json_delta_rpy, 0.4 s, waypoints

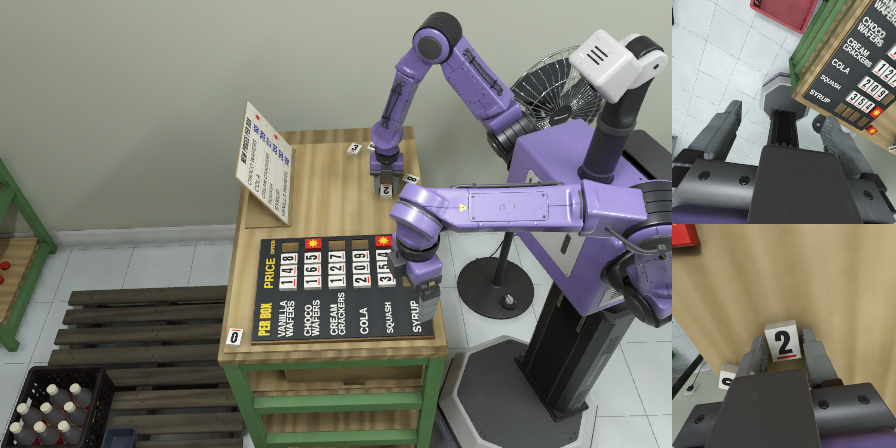R 282 -495 32, 0 0 -100, 91 -42 0, 43. L 500 99 404, 0 0 -100, 0 -100 0, 94. Base. Camera 801 624 1262, -20 -63 -75, -93 35 -5

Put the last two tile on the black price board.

{"right": {"position": {"x": -0.7, "y": 0.2, "z": -1.0}, "rotation": {"roll": 0.0, "pitch": 0.1, "yaw": 0.0}, "grip": 0.24}, "left": {"position": {"x": -0.2, "y": 0.8, "z": 0.0}}}
